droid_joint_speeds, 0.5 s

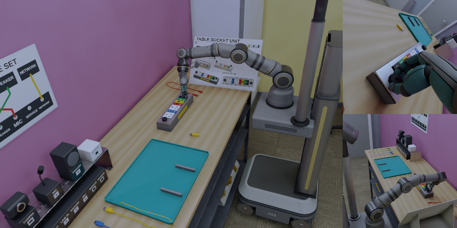R joints -9 54 -6 46 41 87 -102, 561 166 66, 0 0 -100, -23 97 0, 20, tips 13 23 104, 20 55 105, 6 56 105. Torso joints 444. Base. Camera -51 1486 900, 40 -73 -56, -90 -42 -10

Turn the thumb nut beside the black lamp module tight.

[-0.39, -0.75, -0.32, 1.26, 0.20, -1.33, 1.01, 0.94, 0.000, 0.000, 0.000, 0.000, 0.000, 0.000, 0.000, 0.000, 0.000, -0.003, 0.000, 0.000, 0.000]
